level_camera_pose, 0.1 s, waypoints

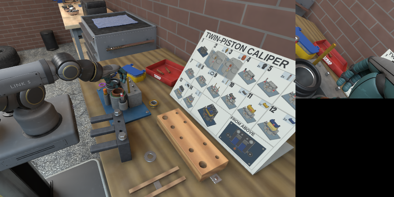R -120 345 543, 26 93 25, 69 -36 63, 19, tips 13 23 104, 20 55 105, 5 56 105. Base. Camera 457, -2 62 79, 100 3 0
R470586386526593525569464563019t500500500i500500500m500500500 B500500500

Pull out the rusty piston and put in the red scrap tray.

R471587385529591529565459564020 B500500501
